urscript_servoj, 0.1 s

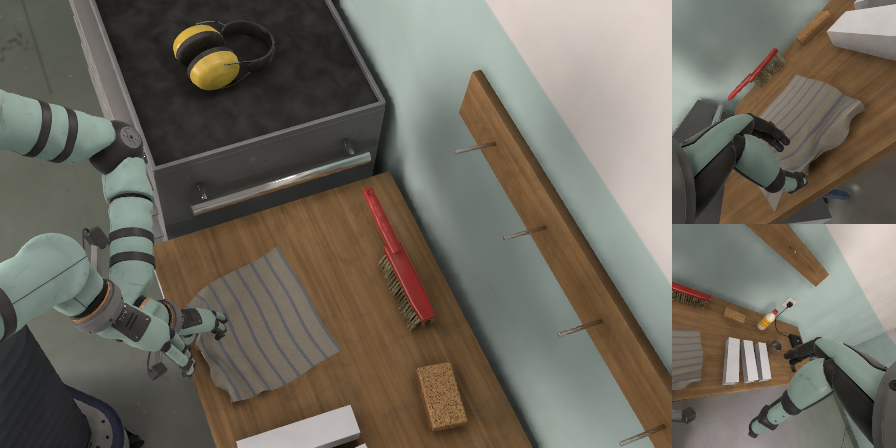R joints 128 26 -103 92 -111 75 -106, 460 80 1214, 0 0 -100, 100 0 0, 81, tips 13 -10 103, 18 89 104, 3 90 105. L joints 34 40 -59 102 56 -122 154, 424 233 865, 0 0 -100, -62 -79 0, 42, tips 13 -12 104, 18 -67 105, 4 -67 106. Torso joints 364. Camera 760 -220 2244, -13 48 -87, 92 38 7
servoj([2.2420, 0.4482, -1.7923, 1.6140, -1.9452, 1.3120, -1.8564]) # right
rq_move(0) # right
set_thumb([0.013, -0.010, 0.103]) # right
set_index([0.018, 0.089, 0.104]) # right
set_middle([0.003, 0.090, 0.105]) # right
servoj([0.5855, 0.7022, -1.0280, 1.7882, 0.9728, -2.1308, 2.6833]) # left
rq_move(122) # left
set_thumb([0.013, -0.012, 0.104]) # left
set_index([0.018, -0.067, 0.105]) # left
set_middle([0.004, -0.067, 0.106]) # left
set_torso([0.364])

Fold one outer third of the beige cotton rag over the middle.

servoj([0.5783, 0.6750, -1.0463, 1.7333, 0.9304, -2.0863, 2.6811]) # left
rq_move(138) # left
set_thumb([0.013, -0.013, 0.104]) # left
set_index([0.018, -0.066, 0.105]) # left
set_middle([0.004, -0.065, 0.105]) # left
